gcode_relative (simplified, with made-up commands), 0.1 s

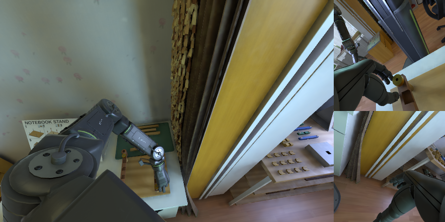R 223 -260 735, -9 -3 -100, 95 29 -10, 81, tips 13 -10 103, 18 89 104, 3 90 105, -11 90 102, -24 88 86. L 276 203 838, 0 0 -100, 55 83 0, 25, tips 13 -20 104, 20 -57 105, 5 -58 105, -9 -34 56, -18 -33 50. Base. Head 35 45. Camera 118 47 1598, 58 41 -70, 58 -81 0

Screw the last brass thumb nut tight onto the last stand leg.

T2 G91 G1 X-2.3 Y1.4 Z0.2 A0.0 B0.0 C0.0 S18.3
T2 M100 (thumb) 0.0 -1.8 0.0
T2 M100 (middle) 0.0 1.9 -0.1
